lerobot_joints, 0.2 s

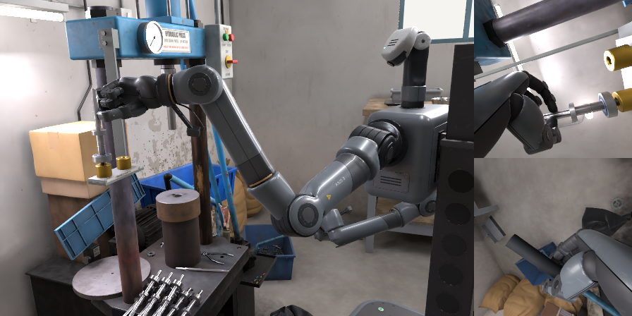R joints -4 11 -54 90 -49 -91 -90, 431 -154 513, 79 -61 0, -12 -16 -98, 17, tips 17 30 124, 25 63 125, 6 64 125, -14 64 121. L joints 10 61 56 99 35 -68 -64, 390 791 1079, 26 92 -30, -96 20 -21, 0, tips 16 -34 108, 25 -55 109, 6 -46 63, -14 -43 57. Torso joints 406. Base. Camera -315 1150 1168, 66 -71 -24, -74 -67 -4
{"right_j1.pos": -3.7, "right_j2.pos": 10.9, "right_j3.pos": -54.4, "right_j4.pos": 89.6, "right_j5.pos": -49.4, "right_j6.pos": -90.9, "right_j7.pos": -89.7, "right_grip.pos": 18, "right_thumb_x.pos": 17.0, "right_thumb_y.pos": 29.9, "right_thumb_z.pos": 123.9, "right_index_x.pos": 25.0, "right_index_y.pos": 63.5, "right_index_z.pos": 124.6, "right_middle_x.pos": 5.6, "right_middle_y.pos": 63.8, "right_middle_z.pos": 124.7, "right_ring_x.pos": -14.1, "right_ring_y.pos": 64.1, "right_ring_z.pos": 121.3, "left_j1.pos": 10.2, "left_j2.pos": 61.2, "left_j3.pos": 55.7, "left_j4.pos": 99.2, "left_j5.pos": 35.1, "left_j6.pos": -67.9, "left_j7.pos": -64.0, "left_grip.pos": 0, "left_thumb_x.pos": 16.2, "left_thumb_y.pos": -34.2, "left_thumb_z.pos": 108.0, "left_index_x.pos": 24.7, "left_index_y.pos": -55.3, "left_index_z.pos": 109.3, "left_middle_x.pos": 5.6, "left_middle_y.pos": -45.6, "left_middle_z.pos": 62.9, "left_ring_x.pos": -13.6, "left_ring_y.pos": -43.2, "left_ring_z.pos": 56.6, "t1.pos": 406.2, "forward.pos": 0.0, "left.pos": 0.0, "turn_left.pos": 0.0}

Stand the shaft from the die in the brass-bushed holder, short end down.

{"right_j1.pos": -3.7, "right_j2.pos": 10.9, "right_j3.pos": -54.4, "right_j4.pos": 89.5, "right_j5.pos": -49.4, "right_j6.pos": -90.9, "right_j7.pos": -89.7, "right_grip.pos": 18, "right_thumb_x.pos": 17.1, "right_thumb_y.pos": 29.8, "right_thumb_z.pos": 123.9, "right_index_x.pos": 24.5, "right_index_y.pos": 63.7, "right_index_z.pos": 124.7, "right_middle_x.pos": 5.6, "right_middle_y.pos": 63.9, "right_middle_z.pos": 124.4, "right_ring_x.pos": -14.0, "right_ring_y.pos": 64.2, "right_ring_z.pos": 121.3, "left_j1.pos": 10.2, "left_j2.pos": 61.2, "left_j3.pos": 55.7, "left_j4.pos": 99.2, "left_j5.pos": 35.1, "left_j6.pos": -68.0, "left_j7.pos": -64.0, "left_grip.pos": 2, "left_thumb_x.pos": 16.2, "left_thumb_y.pos": -32.3, "left_thumb_z.pos": 107.9, "left_index_x.pos": 24.7, "left_index_y.pos": -57.3, "left_index_z.pos": 109.3, "left_middle_x.pos": 5.6, "left_middle_y.pos": -45.6, "left_middle_z.pos": 62.8, "left_ring_x.pos": -13.5, "left_ring_y.pos": -43.3, "left_ring_z.pos": 56.6, "t1.pos": 406.2, "forward.pos": 0.0, "left.pos": 0.0, "turn_left.pos": 0.0}
